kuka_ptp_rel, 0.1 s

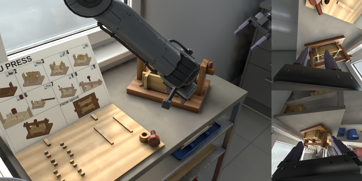R joints -14 46 -12 97 -60 3 -19, 308 -234 199, 14 74 -66, -95 -9 -29, 94. L joints 22 67 -121 120 44 -28 1, 147 238 171, 45 -30 -84, 86 39 32, 52. Torso joints 696. Base. Camera -453 725 756, 70 -38 -60, -47 -88 2

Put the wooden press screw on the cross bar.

L: PTP_REL {A1 -2.15, A2 0.06, A3 0.04, A4 -2.00, A5 3.25, A6 2.51, A7 3.02}
